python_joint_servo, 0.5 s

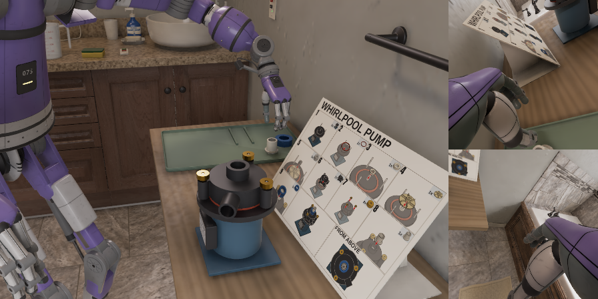R joints 16 27 25 130 36 -94 1, 392 -344 222, 0 0 -100, 100 0 0, 96, tips 15 -12 123, 21 106 124, 4 106 125, -13 107 122. L joints 77 76 -85 69 133 -40 -71, 462 479 129, 0 0 -100, -81 58 0, 46, tips 15 -16 124, 24 -77 125, 6 -78 125, -10 -41 65. Torso joints 470. Base. Camera 828 -571 596, -40 80 -45, 89 45 1
right.servo_j([0.287, 0.473, 0.431, 2.275, 0.630, -1.646, 0.012])
right.gripper.move(0.096)
right.move_thumb(0.015, -0.012, 0.123)
right.move_index(0.021, 0.106, 0.124)
right.move_middle(0.004, 0.106, 0.125)
right.move_ring(-0.013, 0.107, 0.122)
left.servo_j([1.351, 1.321, -1.481, 1.196, 2.325, -0.706, -1.231])
left.gripper.move(0.046)
left.move_thumb(0.015, -0.016, 0.124)
left.move_index(0.024, -0.077, 0.125)
left.move_middle(0.006, -0.078, 0.125)
left.move_ring(-0.010, -0.041, 0.065)
torso.move(0.470)
base.move(0.000, 0.000, 0.000)

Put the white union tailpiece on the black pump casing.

left.servo_j([1.184, 1.218, -1.397, 0.905, 2.519, -0.728, -1.445])
left.move_thumb(0.015, -0.017, 0.124)
left.move_middle(0.006, -0.077, 0.125)
left.move_ring(-0.010, -0.040, 0.065)
